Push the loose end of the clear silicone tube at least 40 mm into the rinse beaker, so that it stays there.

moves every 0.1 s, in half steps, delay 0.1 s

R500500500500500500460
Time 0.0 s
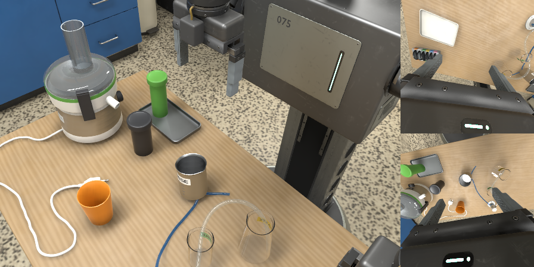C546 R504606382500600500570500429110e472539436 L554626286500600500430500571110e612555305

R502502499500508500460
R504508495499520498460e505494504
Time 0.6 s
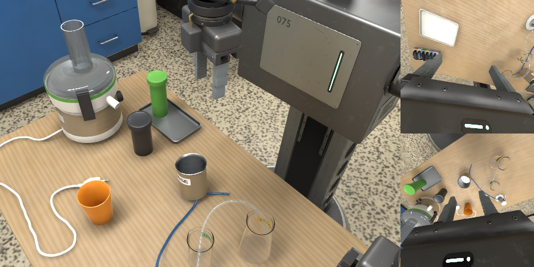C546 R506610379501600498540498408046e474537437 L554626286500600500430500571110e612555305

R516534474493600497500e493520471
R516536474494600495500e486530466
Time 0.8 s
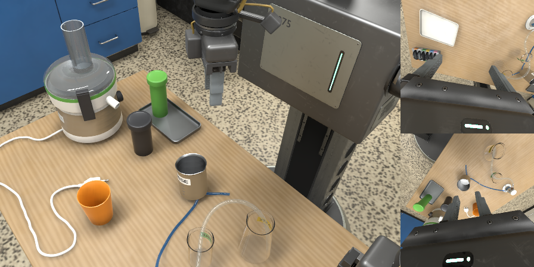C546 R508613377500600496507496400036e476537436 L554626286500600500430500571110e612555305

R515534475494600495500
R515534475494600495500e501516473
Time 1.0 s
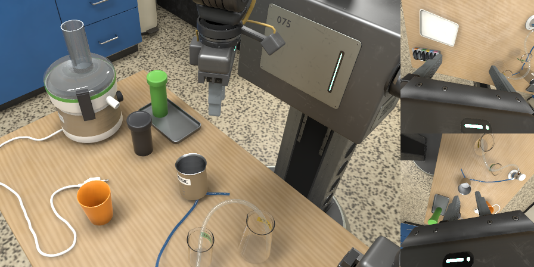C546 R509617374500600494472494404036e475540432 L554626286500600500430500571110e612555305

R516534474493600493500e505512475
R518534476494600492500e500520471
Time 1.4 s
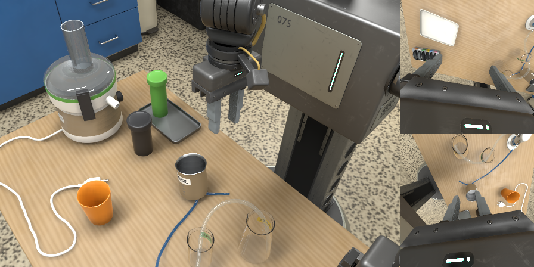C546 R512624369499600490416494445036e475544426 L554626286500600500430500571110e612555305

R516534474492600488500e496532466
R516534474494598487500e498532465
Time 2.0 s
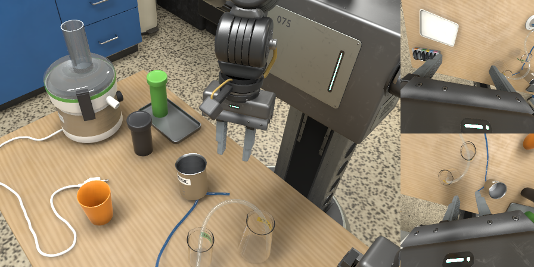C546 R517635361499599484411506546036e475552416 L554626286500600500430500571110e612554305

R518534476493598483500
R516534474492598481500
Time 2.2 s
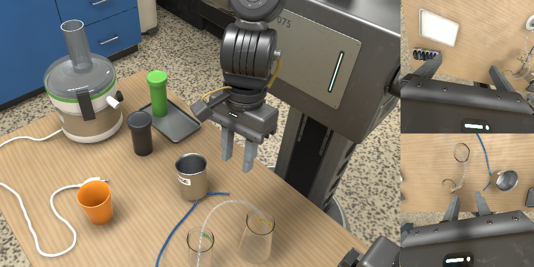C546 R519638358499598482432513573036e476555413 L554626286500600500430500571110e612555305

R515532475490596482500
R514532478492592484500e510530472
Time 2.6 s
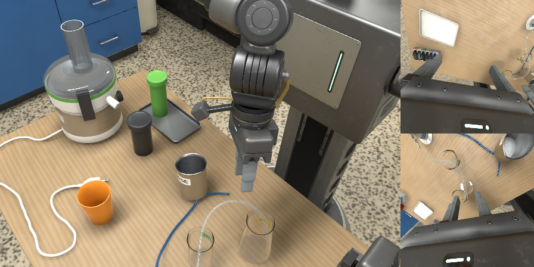C546 R522646353497597477498523597036e479562406 L554626286500600500430500571110e612555305

R504508492498530494500e509498496
hold
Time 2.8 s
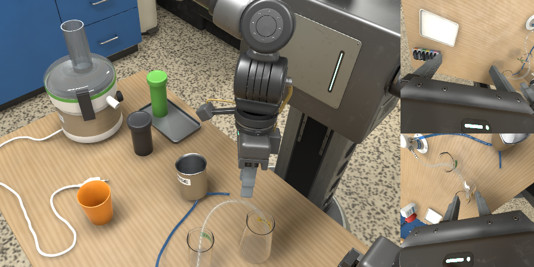C546 R523647352497597477509523597036e479561406 L554626286500600500430500571110e612554305

hold
hold
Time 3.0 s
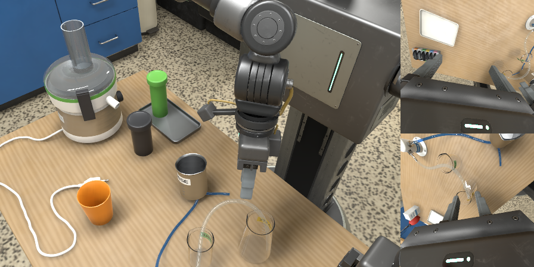C546 R523647352496597477512523596036e480562405 L554626286500600500430500571110e612555305

R500502500
R499510498
R499522496
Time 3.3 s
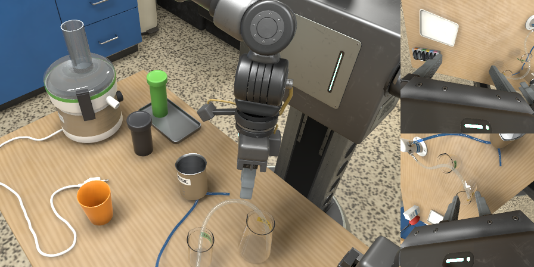C546 R523647352496597477512523597036e480562405 L554626286500600500430500571110e612555305

R499536491
R498546489
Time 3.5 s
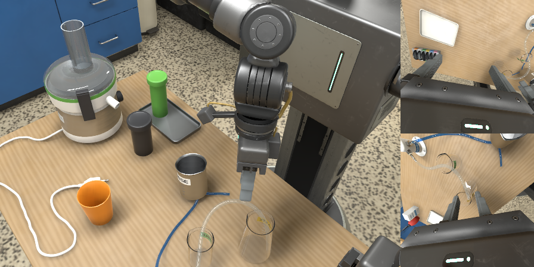C546 R523649352496597477512523597036e480563405 L554626286500600500430500571110e612555305

R499544491
R500532493497500499500
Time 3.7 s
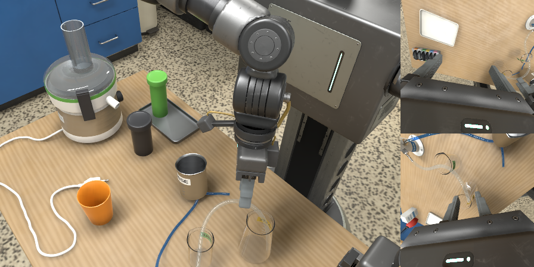C546 R522655350496597477512523597036e480568402 L554626286500600500430500571110e612555305

R499516496
hold
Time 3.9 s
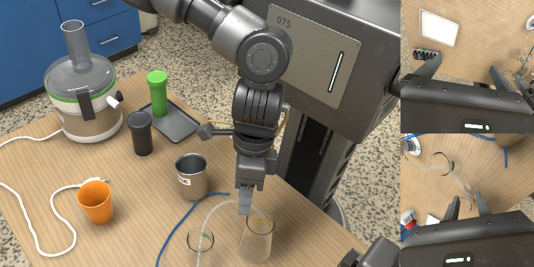C546 R522657349496597477512524596036e479569401 L554626286500600500430500571110e612555305

hold
R501500502500500500464
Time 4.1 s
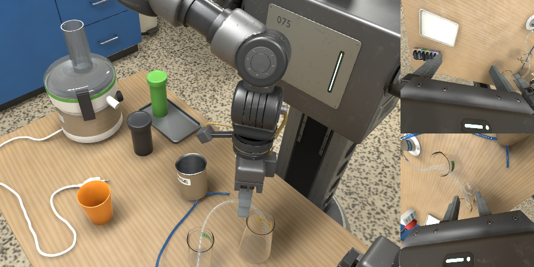C546 R522658349497597476512524596036e479570401 L554626286500600500430500571110e612555305

hold
hold
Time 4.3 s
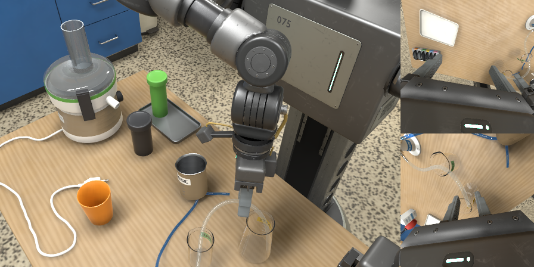C546 R522658349497597476512524596028e479569401 L554626286500600500430500571110e612555305

hold
hold
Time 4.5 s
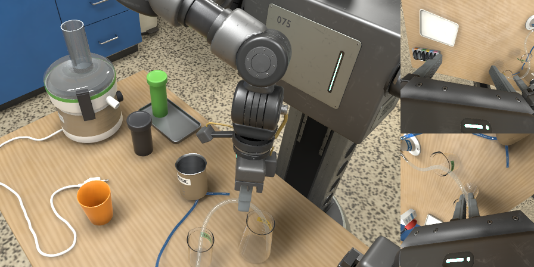C546 R522658349497597476512524596007e479570401 L554626286500600500430500571110e612555305

hold
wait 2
R492490496501500497500
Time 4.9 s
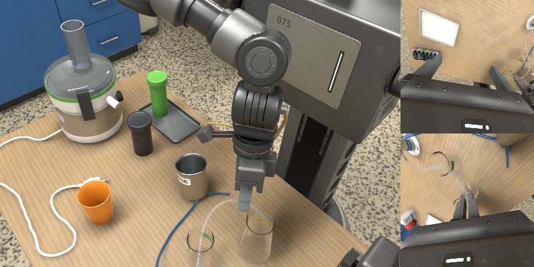C546 R522658349497597476512524596007e479570401 L554626286500600500430500571110e612555305

R482482491500498493500
R468468485499494484500
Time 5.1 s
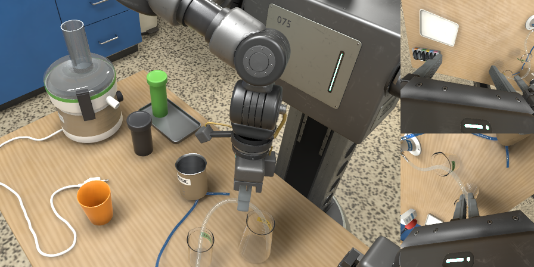C546 R521657349498597476512524596007e479569401 L554626286500600500430500571110e612555305

R456458482498490479500
R453448477498486475500
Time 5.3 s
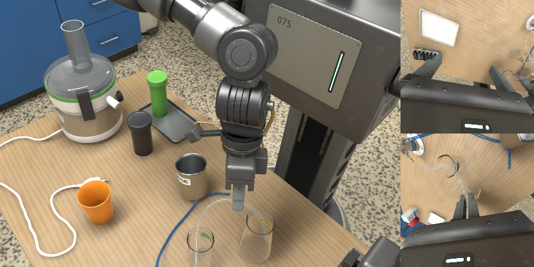C546 R517652347506597476510524597007e471569406 L554626286500600500430500571110e612555305

R454446475498482472500
R463446474498478472500e455502538
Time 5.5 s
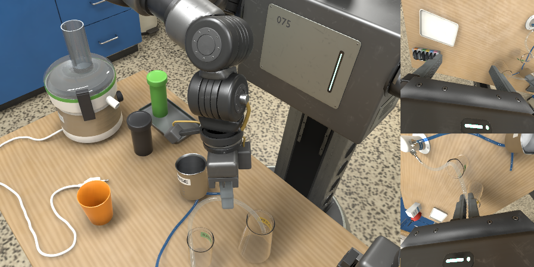C546 R513648345514596476508523597007e468570409 L554626286500600500430500571110e612555305

R467450476499474474500e472500526
R474458479501470477500e489500512
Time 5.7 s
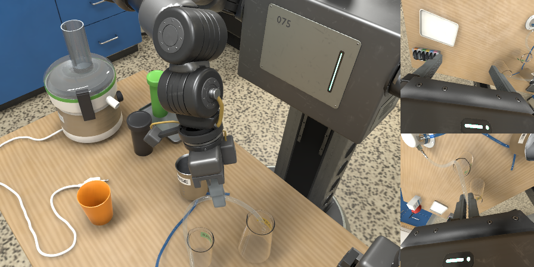C546 R509643342525594477502523597007e463570413 L554626286500600500430500571110e612555305

R480468482502468482500e503498498
R487480485500466490500
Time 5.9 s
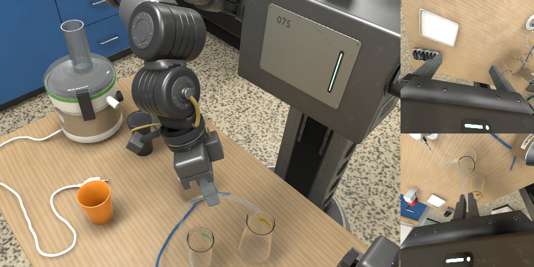C546 R507639340535592481493523597007e462570414 L554626286500600500430500571110e612555305

R491488487499462496500
R492494491500462500500
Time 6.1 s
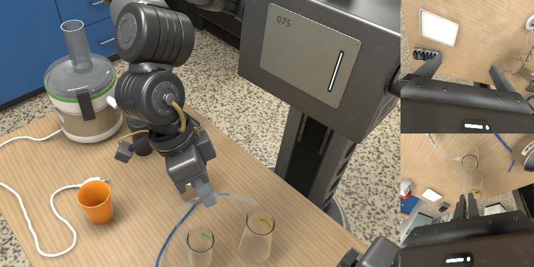C546 R506637339540590486482523595007e463569413 L554626286500600500430500571110e612554305

R492496491500462500500
R491498497500462500500
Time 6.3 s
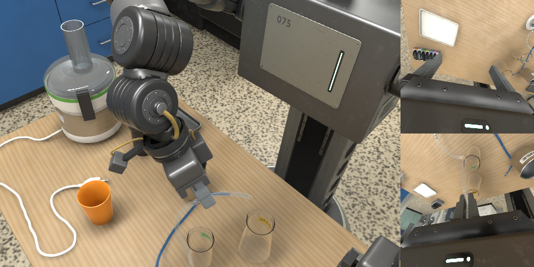C546 R505636338542590491469523592007e467568410 L554626286500600500430500571110e612554305

R487498502500462500500
R485500510498462501500
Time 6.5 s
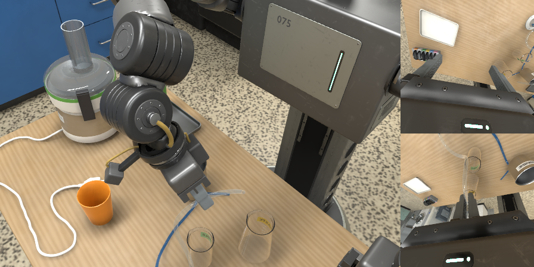C546 R504636338543590497457523587007e471567408 L554626286500600500430500571110e612554305

R482504517498462501500
R478506527500462500500
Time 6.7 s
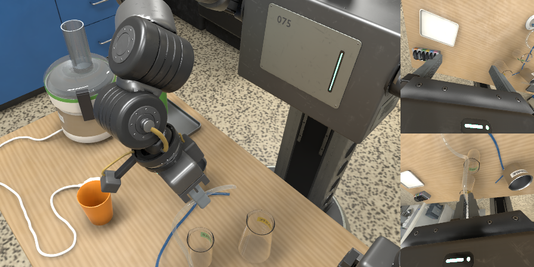C546 R502636339543590504442524578007e476565406 L554626286500600500430500571110e612554305

R473510535500462500500
R472512544500460500500
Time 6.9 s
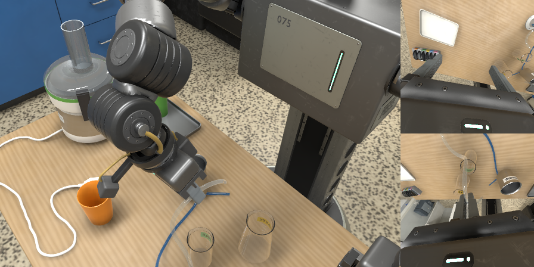C546 R499637343542590509432524570007e477563406 L554626286500600500430500571110e612554305

R470514549501460502500
R470516552503462501500
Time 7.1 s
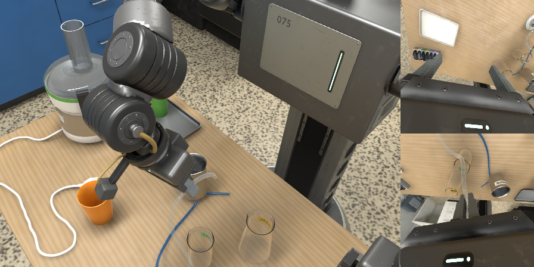C546 R497638346541590514425524562007e478563406 L554626286500600500430500571110e612554305

R472514551500464500500
R476512543500468500500
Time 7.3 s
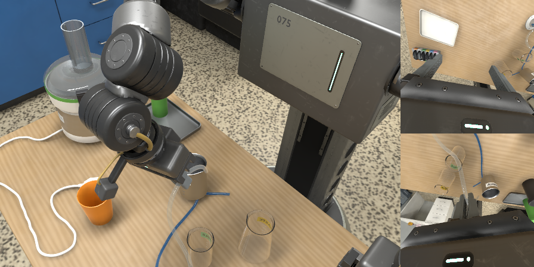C546 R494640351538590520418524552007e478561407 L554626286500600500430500571110e612554305

R481508532500476500500
R490504517500488500500
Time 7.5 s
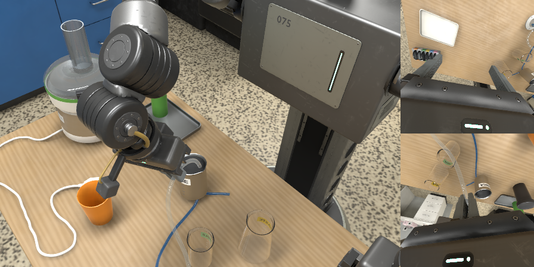C546 R491641355536590523413524542007e478559408 L554626286500600500430500571110e612554305

R496502508500496500500
R498500501
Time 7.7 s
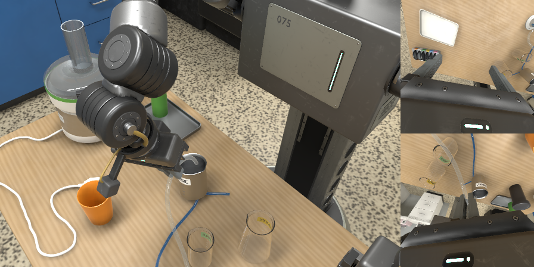C546 R490641357535590524411524539007e478558409 L554626286500600500430500571110e612554305

hold
hold
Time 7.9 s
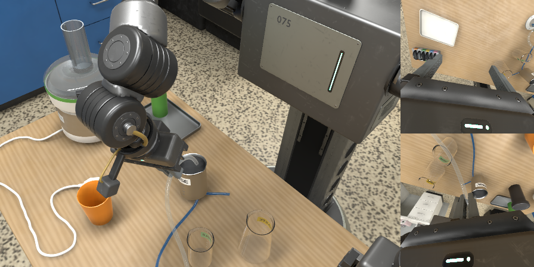C546 R490641357535590525411524539007e478558409 L554626286500600500430500571110e612554305

R501502502
R497510507497500502500
R492520513491500504500
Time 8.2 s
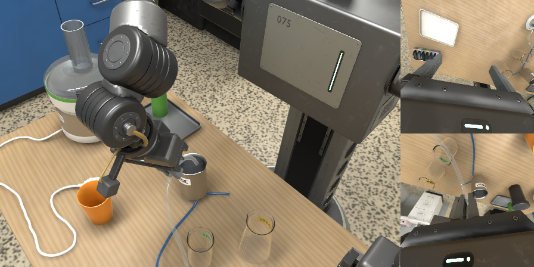C546 R490641357535590525411524539007e478558409 L554626286500600500430500571110e612554305

R489534520485500506500
R490546524481502508500
